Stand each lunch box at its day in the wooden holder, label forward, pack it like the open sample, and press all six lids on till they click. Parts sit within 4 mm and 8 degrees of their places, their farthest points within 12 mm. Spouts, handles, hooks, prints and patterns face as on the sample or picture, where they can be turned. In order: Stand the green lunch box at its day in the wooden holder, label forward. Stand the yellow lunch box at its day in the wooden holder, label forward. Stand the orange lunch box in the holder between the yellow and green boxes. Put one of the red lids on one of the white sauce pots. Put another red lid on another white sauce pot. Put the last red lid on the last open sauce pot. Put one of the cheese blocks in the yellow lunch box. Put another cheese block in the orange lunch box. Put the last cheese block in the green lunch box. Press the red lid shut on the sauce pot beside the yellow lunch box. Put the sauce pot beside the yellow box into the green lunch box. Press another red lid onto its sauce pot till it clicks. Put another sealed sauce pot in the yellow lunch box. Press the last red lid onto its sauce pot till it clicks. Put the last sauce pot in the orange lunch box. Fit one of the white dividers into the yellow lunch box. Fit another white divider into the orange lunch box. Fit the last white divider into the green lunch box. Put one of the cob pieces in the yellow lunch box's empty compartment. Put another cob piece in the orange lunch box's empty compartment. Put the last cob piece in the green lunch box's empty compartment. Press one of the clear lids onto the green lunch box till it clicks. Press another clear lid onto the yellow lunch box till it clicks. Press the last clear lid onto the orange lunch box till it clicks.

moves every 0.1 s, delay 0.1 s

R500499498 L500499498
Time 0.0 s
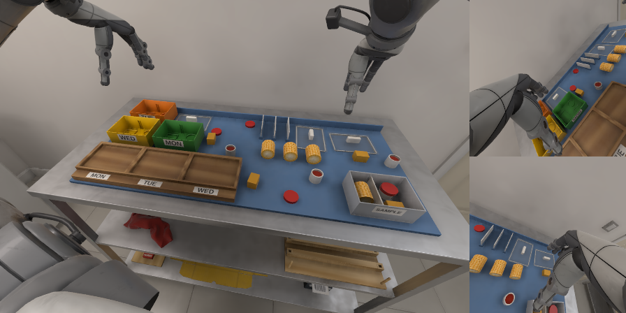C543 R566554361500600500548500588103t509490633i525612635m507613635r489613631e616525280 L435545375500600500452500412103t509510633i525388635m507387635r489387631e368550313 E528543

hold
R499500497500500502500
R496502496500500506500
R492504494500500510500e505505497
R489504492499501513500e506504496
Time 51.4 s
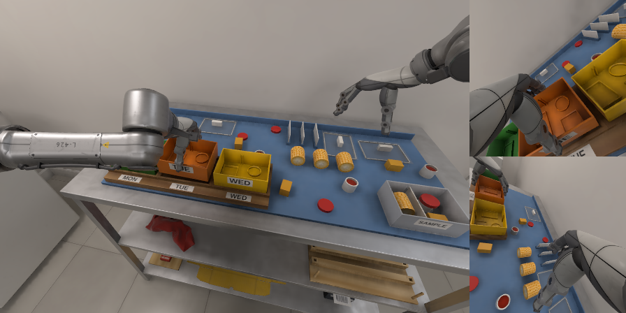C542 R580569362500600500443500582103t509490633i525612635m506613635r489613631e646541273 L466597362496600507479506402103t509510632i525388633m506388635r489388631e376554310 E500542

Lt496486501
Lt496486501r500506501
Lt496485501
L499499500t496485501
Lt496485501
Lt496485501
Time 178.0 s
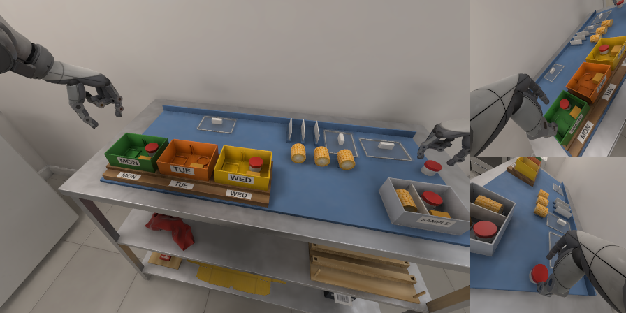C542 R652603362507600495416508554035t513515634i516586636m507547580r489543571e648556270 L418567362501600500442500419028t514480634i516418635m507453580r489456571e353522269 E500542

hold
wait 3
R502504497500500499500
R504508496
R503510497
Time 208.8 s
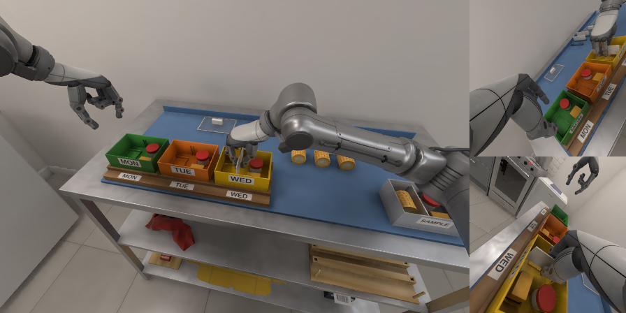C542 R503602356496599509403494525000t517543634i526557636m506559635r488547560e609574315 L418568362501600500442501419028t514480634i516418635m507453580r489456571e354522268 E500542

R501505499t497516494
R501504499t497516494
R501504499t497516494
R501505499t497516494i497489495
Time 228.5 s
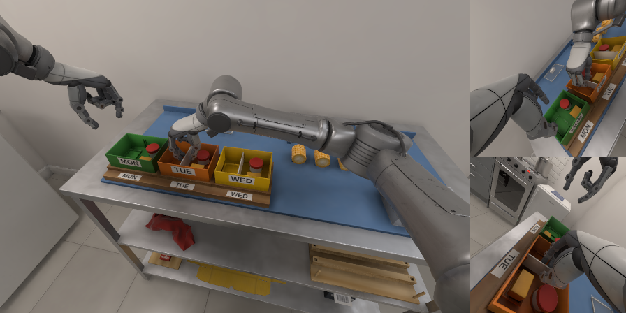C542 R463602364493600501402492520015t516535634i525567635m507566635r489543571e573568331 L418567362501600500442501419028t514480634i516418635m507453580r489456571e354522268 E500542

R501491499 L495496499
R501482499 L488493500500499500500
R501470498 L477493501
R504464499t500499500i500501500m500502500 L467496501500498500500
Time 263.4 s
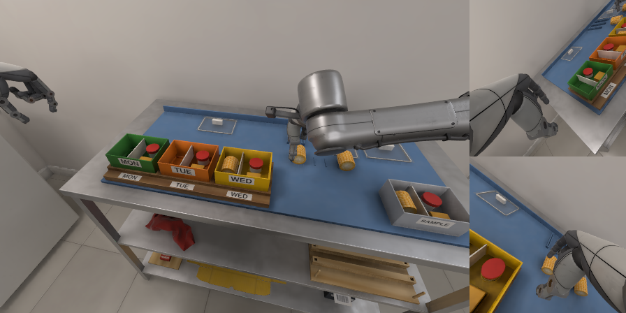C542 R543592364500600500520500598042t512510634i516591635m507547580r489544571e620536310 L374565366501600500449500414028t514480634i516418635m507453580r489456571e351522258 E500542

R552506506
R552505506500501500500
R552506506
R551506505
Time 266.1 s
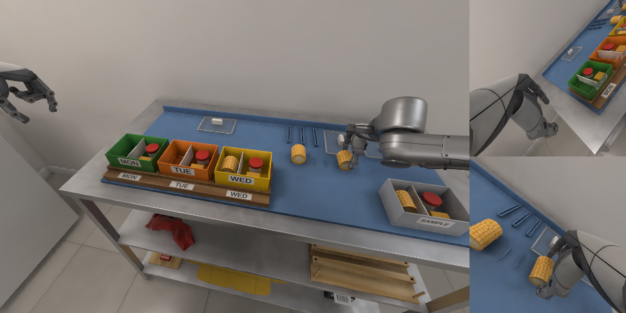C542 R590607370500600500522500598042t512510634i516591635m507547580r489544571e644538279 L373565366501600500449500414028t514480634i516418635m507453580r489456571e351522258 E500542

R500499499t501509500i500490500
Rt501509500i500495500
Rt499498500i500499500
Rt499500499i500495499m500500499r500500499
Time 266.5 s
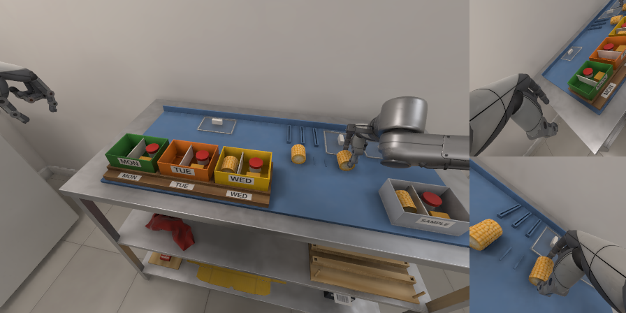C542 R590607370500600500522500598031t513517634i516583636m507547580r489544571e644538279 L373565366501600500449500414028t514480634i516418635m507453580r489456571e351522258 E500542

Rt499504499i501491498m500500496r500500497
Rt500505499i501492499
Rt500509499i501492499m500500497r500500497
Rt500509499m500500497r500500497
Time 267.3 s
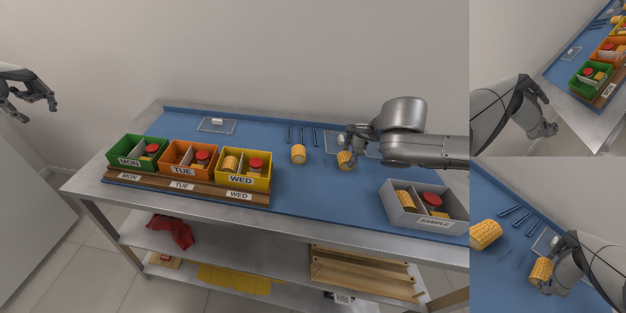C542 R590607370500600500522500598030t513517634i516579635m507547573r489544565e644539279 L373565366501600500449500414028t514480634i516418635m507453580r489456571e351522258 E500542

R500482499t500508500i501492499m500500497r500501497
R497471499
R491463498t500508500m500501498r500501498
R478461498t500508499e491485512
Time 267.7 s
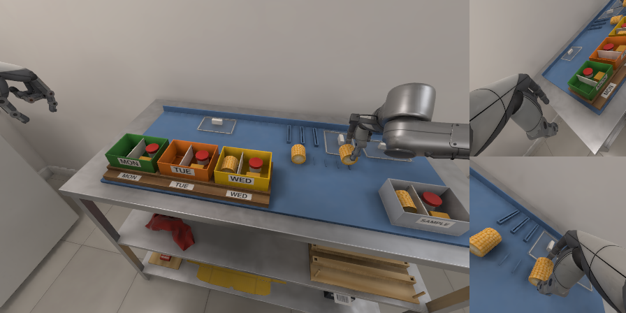C542 R589598370500600500522500598030t513517634i516579635m507547569r489545561e643536279 L373565366501600500449500414028t514480634i516418635m507453580r489456571e350522258 E500542

R464466498t500508499m500501499r500501499e486488522
R454477498t500508499m500501499e482493530
R448488497t500508499
R446494497t500508499
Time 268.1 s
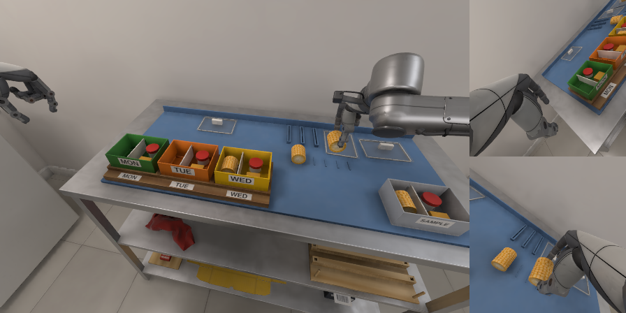C542 R572586370500600500522500598030t513517634i516579635m507548568r489546560e639531286 L373565366501600500449500414028t514480634i516418635m507453580r489456571e351522258 E500542

R446496497t500508499
R447496497500499500500t500508499e468502538
R447497496t500508499e464499537
R446497496t500508499e461499536
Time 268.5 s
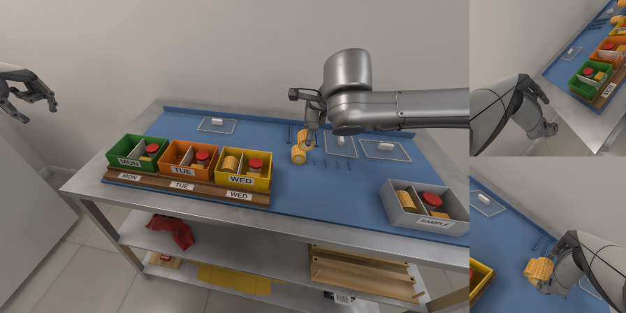C542 R549585369500600500521500598030t513517634i516579635m507549568r489546560e627531302 L373565366501600500449500414028t514480634i516418635m507453580r489456571e351522258 E500542

R446497497t499508499e459499534
R447497497t499508499
R447496497t499508499
R447496497t499508499
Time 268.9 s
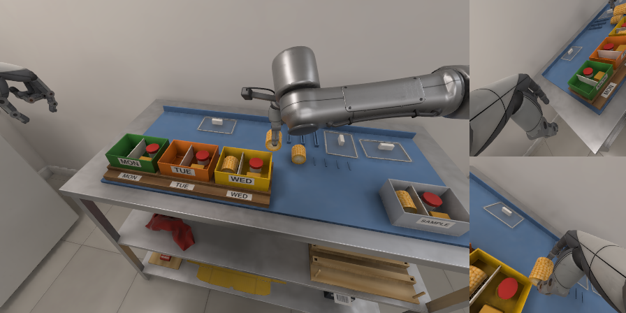C542 R525584368500600500521500598030t513517634i516579635m507549568r489546560e609531317 L374565366501600500449500414028t514480634i516418635m507453580r489456571e351522258 E500542

R447497496t499508499e451499523
R447497496t499508499e450496519
R447496497t499508499
R447496497t499508499
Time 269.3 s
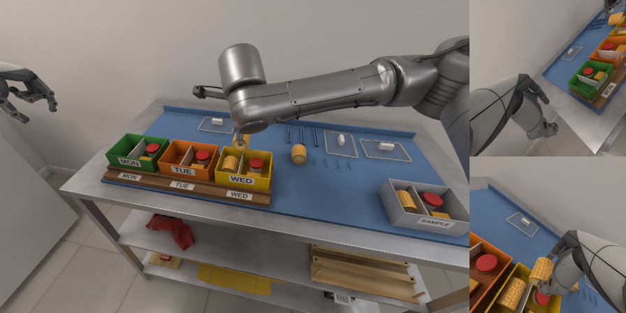C542 R501583367500600500521500598030t513517634i516579635m507549568r489546560e588529327 L374565366501600500449500414028t514480634i516418635m507453580r489456571e351522258 E500542

R447496497t499508499
R447496496500499501500t499508499
R448496496t499508499e447497503
R450496497t499508499
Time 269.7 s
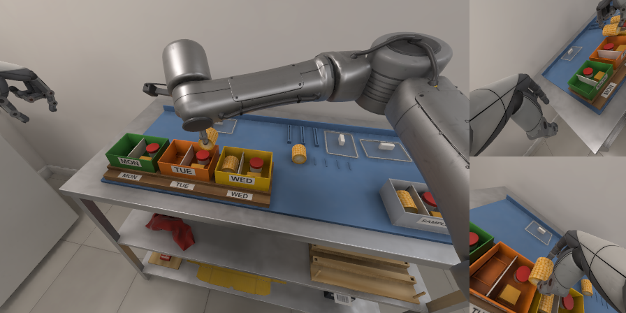C542 R478582366500600499521501598030t513517634i516579635m507549568r489546560e565529332 L374565366501600500449500414028t514480634i516418635m507453580r489456571e351522258 E500542

R453497497t499508499
R460501497t499508499
R469505498t499508499
R483508499t499508499
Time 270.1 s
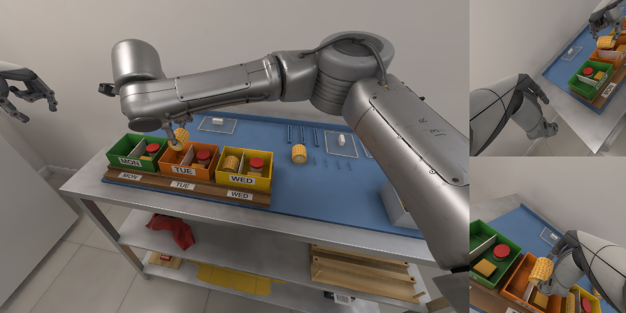C542 R458582365500600499521501598030t513517634i516579635m507549568r489546560e545529331 L374565366501600500449500414028t514480634i516418635m507453580r489456571e352522258 E500542

R494510499t499508499
R500507499t499508499
Rt499508499
R501499498t499508499
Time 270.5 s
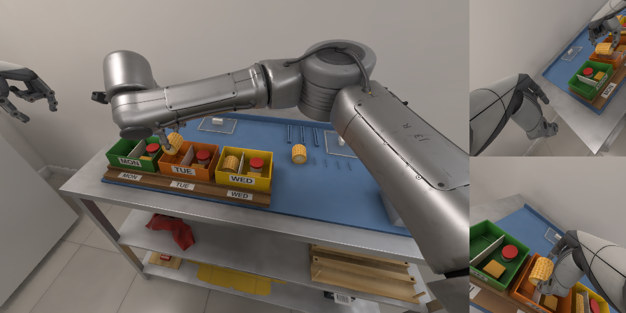C542 R455585366500600499521501598030t513517634i516579635m507549568r489546560e540532331 L374565366501600500449500414028t514480634i516418635m507453580r489456571e351522258 E500542

Rt499508499
Rt499508499
Rt499508499
Rt499508499
Rt499508499
R501499499t499508499
Rt499508499
R501503500t499508499
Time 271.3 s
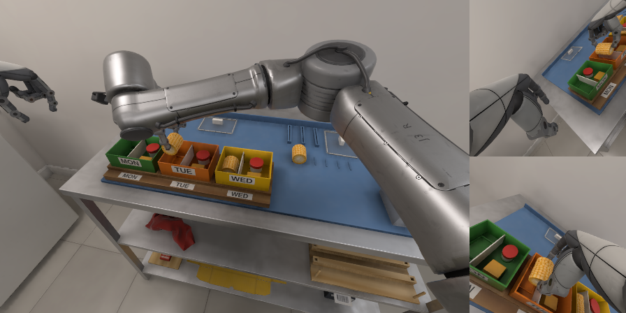C542 R455586365500600500521501598030t513517634i516579635m507549568r489546560e540532331 L374565366501600500449500414028t514480634i516418635m507453580r489456571e351522258 E500542

R502510501501501499500t499508499
R503516501t499508499e497509501
R502519500t499508499e497510501
R502519499t498508499e498511501
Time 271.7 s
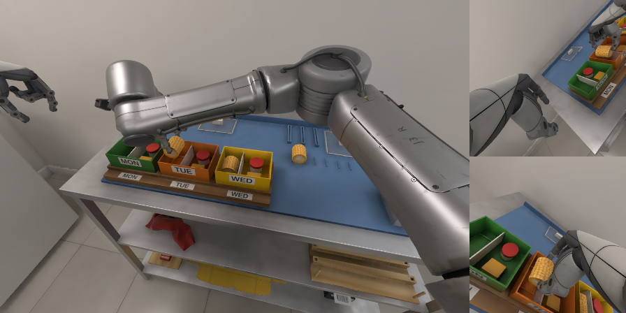C542 R455590366501600500521500598030t513517634i516579635m507549568r489546560e539534331 L374565366501600500449500414028t514480634i516418635m507453580r489456571e351522258 E500542

R502518499t498508499e499513501
R501514499t498508499e496509500
R501512499t498508499
R501508498t498508499
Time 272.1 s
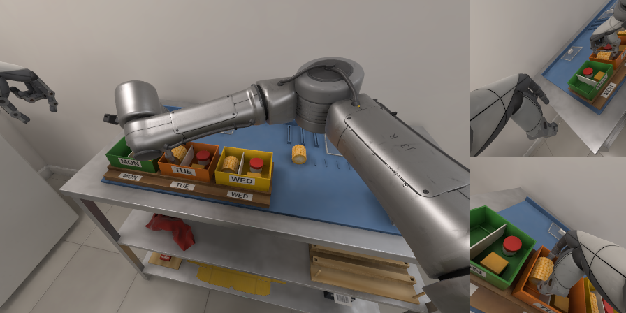C542 R455598366501600500522500598030t513517634i516579635m507549568r489546560e539538332 L374565366501600500449500414028t514480634i516418635m507453580r489456571e351522258 E500542

R501505499t498508499
R501503499t498508499
Rt498508499
Rt498508499
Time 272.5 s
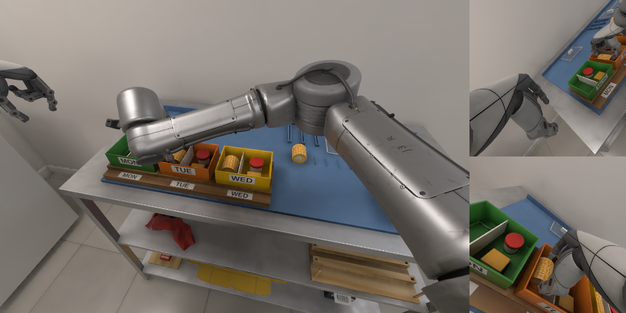C542 R455601366501600500521500598030t513517634i516579635m507549568r489546560e539540332 L374565366501600500449500414028t514480634i516418635m507453580r489456571e351522258 E500542

Rt498508499
Rt498508499
Rt498508499i502491499
Rt498508499
Rt498508499
Rt498508499
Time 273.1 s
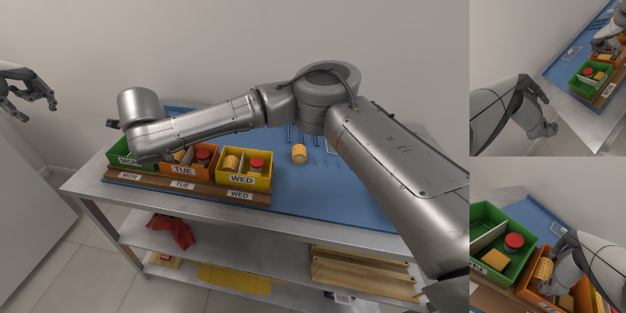C542 R455601366501600500521500598030t513517634i517579636m507549568r489546560e539540332 L374565366501600500449500414028t514480634i516418635m507453580r489456571e351522258 E500542

Rt499504499i500496499
Rt500501500i499500500
Rt500499500i500501500
R501500499
Rt500499500i501500500
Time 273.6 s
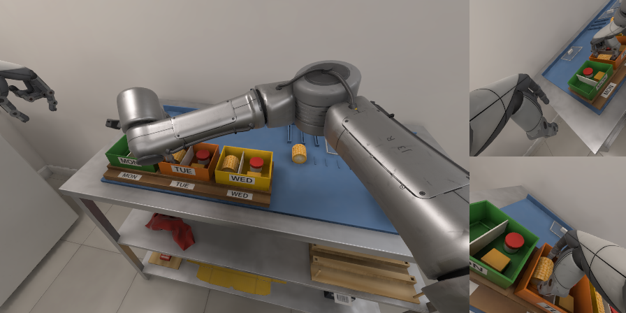C542 R455601366501600500521500598032t513516634i516581636m507549568r489546560e539540332 L374565366501600500449500414028t514480634i516418635m507453580r489456571e351522258 E500542

Rt500499500i500501500
Rt499496500i500504500
Ri500504500
Rt500498500i500504500m500499503r500499503
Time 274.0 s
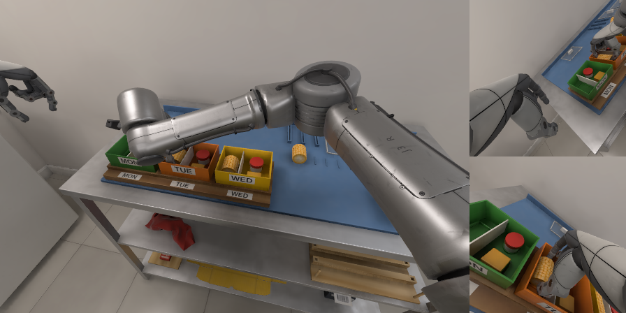C542 R455601366501600500521500598037t512513634i517584636m507549568r489546560e539540332 L374565366501600500449500414028t514480634i516418635m507453580r489456571e351522258 E500542

Rt500501500i500503500m500499506r500498505
Rt500502500m500499505
Ri499503500
Ri499504500
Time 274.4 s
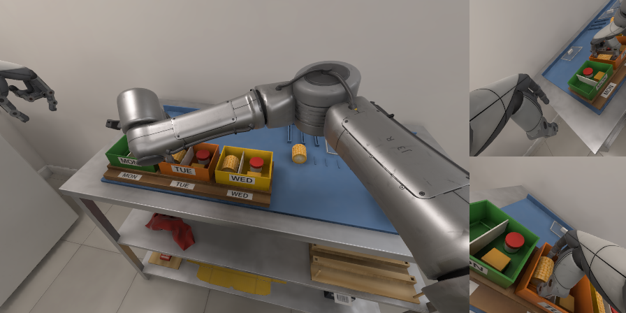C542 R455601366501600500521500598036t512513634i517585636m507547573r489544565e539540332 L374565366501600500449500414028t514480634i516418635m507453580r489456571e351522258 E500542

hold
hold
R501491499 L509497500t499504500i500496500
R501481499 L519496500500499500500t499508500i500493500
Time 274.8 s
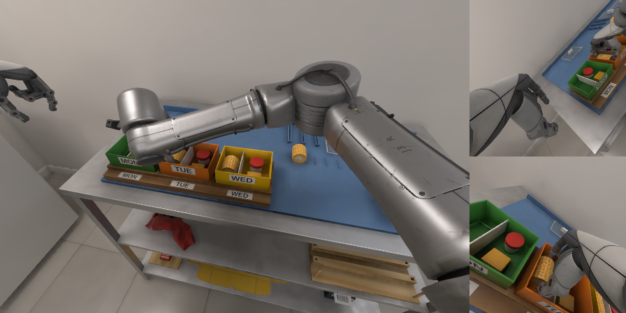C542 R455601366501600500521500598036t513514634i516586636m507547573r489544565e539540332 L374565366501600500449500414028t514480634i516418635m507453580r489456571e351522258 E500542

R502469499 L532499501500498500500t499509500i500492500
R505463498i500499500m500500503r500500503 L542504502501498500500
R521468498500497500500m500500505r500499504 L549507502501498500500i500497500e503499514
R539478498500494500500t500501500m500500505r500499505 L553507502500497500500
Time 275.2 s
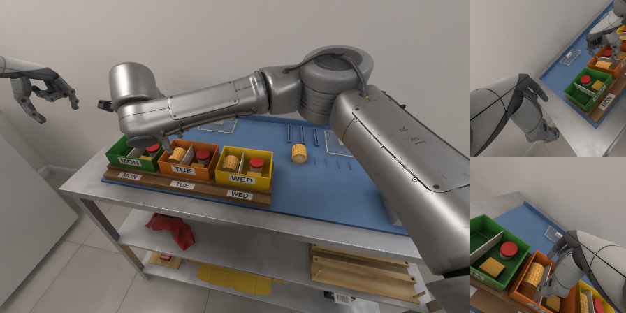C542 R457588366500600501521499598037t513514634i516588636m507547575r489544567e540534332 L389566367501600500452501413041t512489634i516409635m507453580r489456571e352522260 E500542

R551486499500492500500i500499500e555491503 L556507503500497500500
R555491499499492500500m500500502e559495500 L556509503500498500500
R555492499499492500500r500500501e559496496 L554508502500498500500
R554492499499491500500e559497492 L553508502501497500500
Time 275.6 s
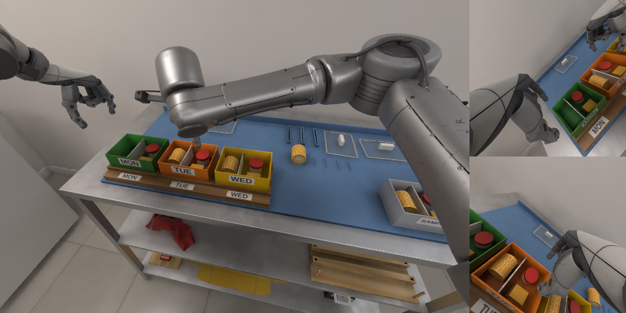C542 R478583366500600501510499600036t513515634i516587636m507547580r489543571e562530332 L412570368500600500455500411043t512490634i516409635m507453580r489456571e354523269 E500542

R555492498499491500500e559500488 L553508502501497499500
R555492498500492500500e557500484 L554508502500497499500
R555492499500492499500e556499480 L554508503500497500500
R554492499499492499500e554498476 L553508503
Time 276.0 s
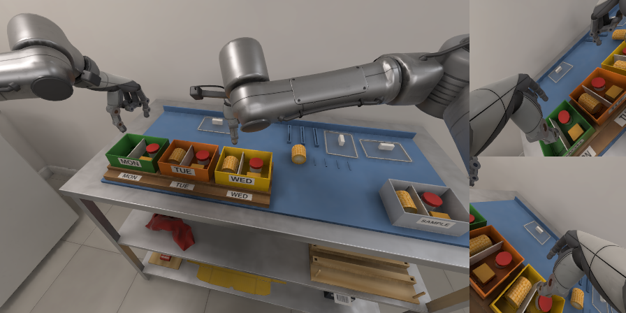C542 R501580366500600501496499600036t513515634i516587636m507547580r489543571e589529327 L435574370501600500459500409043t512490634i516409635m507453580r489456571e359526282 E500542

R554493498499492500500e553499472 L554508502501498500500
R554492498500492500500e551499468 L554508502500497499500
R555491499500492500500 L553507502500497499500
R555492499499492500500 L553508503500497500500
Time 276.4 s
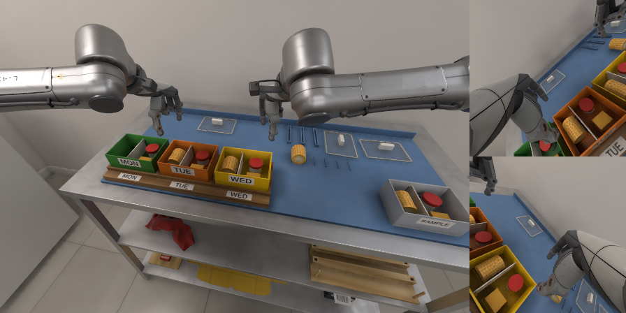C542 R524577365500600501484499599036t513515634i516587636m507547580r489543571e612528314 L457578371501600499463500407043t512490634i516409635m507453580r489456571e369529299 E500542

R554492498499492500500 L553508503501497500500
R553492498500492500500 L553508502501498500500e541507535
R553492498500492500500 L553508502501498500500e543504532
R553492498500492500500 L553508502500497500500
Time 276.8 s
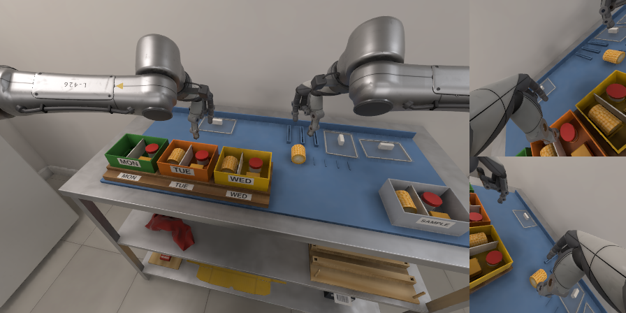C542 R547573365500600501472499596036t513515634i516587636m507547580r489543571e630527296 L480582373500600500467500406043t512490634i516409635m507453580r489456571e385532315 E500542

R553491499500492500500 L552508503500497500500
R553492499500492500500 L552508503501497500500
R553492499500491499500e514492466 L551508502501497499500
R552491499500491499500 L551508502501498499500
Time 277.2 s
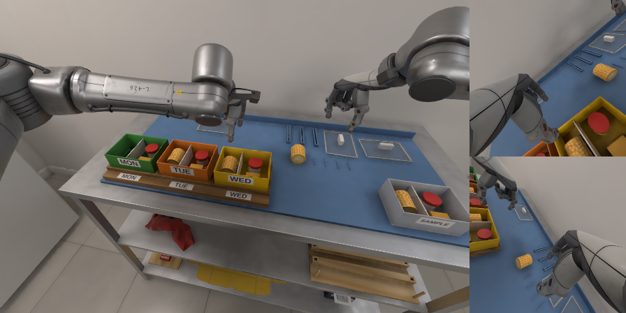C542 R571571364500600501460499592036t513515634i516587636m507547580r489543571e641525277 L503586374500600500471500404043t512490634i516409635m507453580r489456571e405535327 E500542

R552491498500492500500 L551508503501498499500e552506514
R551492498499492500500 L552508503501497500500e555506511
R548492498500492499500 L552508502501497500500e556507508
R541493499500493499500 L551508502501497499500e554507504
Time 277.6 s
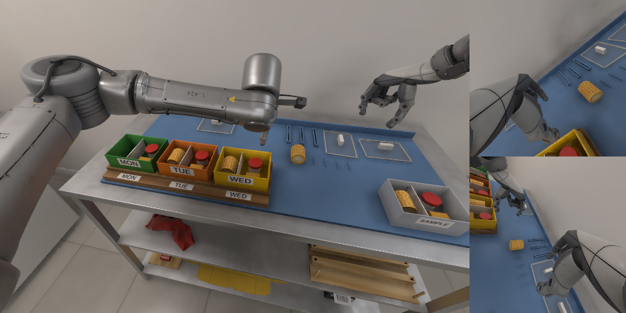C542 R594568364499600500449500586036t513515634i516587636m507547580r489543571e645522264 L526590376500600500475500403043t512490634i516409635m507453580r489456571e428537333 E500542

R529497499500495499500 L549507503501498499500e552506500
R517501499 L545508503500498499500
R507501499500499499500 L537509502500498499500
L527512501
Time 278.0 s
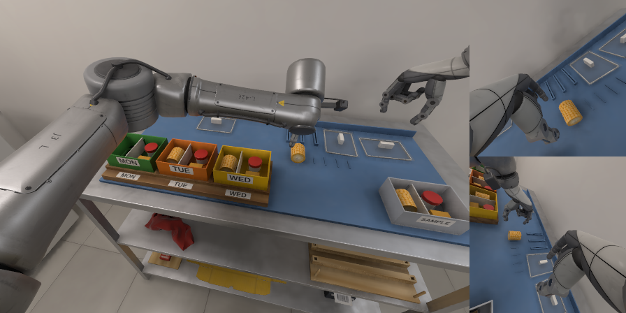C542 R605566364500600500444500583036t513515634i516587636m507547580r489543571e646522260 L547593377500600499479499402043t512490634i516409635m507453580r489456571e450539333 E500542

L514513500
L504513500
L500508500
R499499499 L499502499501499500500
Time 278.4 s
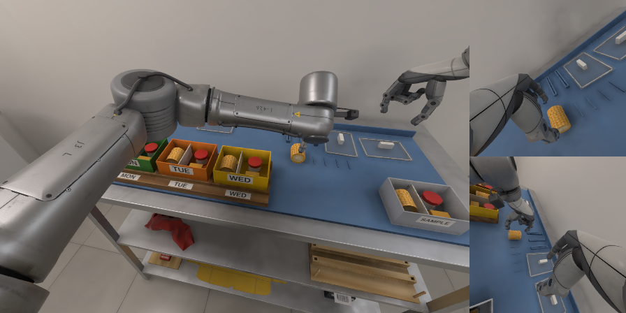C542 R605566364500600500443500582036t513515634i516587636m507547580r489543571e646522260 L553599378500600499479500402043t512490634i516409635m507453580r489456571e459543332 E500542

hold
hold
hold
hold
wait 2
